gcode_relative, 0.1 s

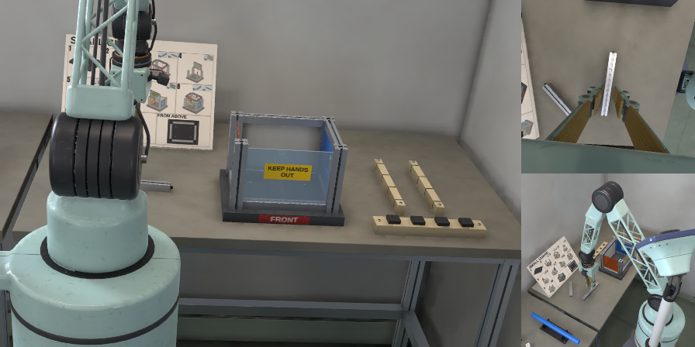R 569 -25 85, 0 -2 -100, -100 8 0, 30. Base. Camera -1125 -116 888, 89 -12 -44, -9 -99 9

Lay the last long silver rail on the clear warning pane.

G91 G1 X-0.3 Y-0.7 Z-2.4
